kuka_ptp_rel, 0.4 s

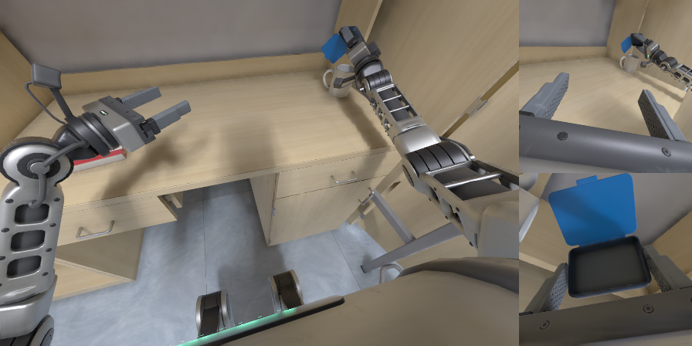R joints 51 38 -19 52 -165 -6 -117, 727 -488 180, 96 -13 25, -5 80 60, 91. L joints 20 27 -12 125 -115 45 -17, 483 81 172, 64 -77 0, -77 -64 0, 88. Torso joints 239. Camera 114 -18 347, 62 -15 -77, -24 -97 0

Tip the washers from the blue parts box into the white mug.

R: PTP_REL {A1 -0.17, A2 -0.12, A3 -0.01, A4 -0.35, A5 0.35, A6 -1.10, A7 -1.35}
R: GRIP(81.5)
